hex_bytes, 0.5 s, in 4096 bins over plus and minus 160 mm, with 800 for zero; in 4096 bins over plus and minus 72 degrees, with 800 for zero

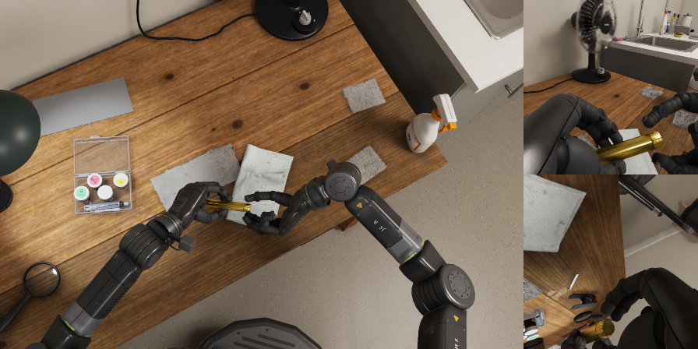R 81 1252 323, -97 19 17, 2 71 -70, 30, tips 15 24 124, 24 69 125, 6 69 125, -10 40 66, -21 39 59. L 23 1262 332, 72 69 9, -10 24 -97, 12, tips 14 -32 124, 23 -61 125, 6 -58 126, -10 -43 56, -22 -42 50. Camera 1426, 8 95 30, 100 -8 0

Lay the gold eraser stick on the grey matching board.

8037FC8008027FD177ADB800800800800800800800800800800800800800800800800800800800800800FFF800800800800800800800800800800800800800800800
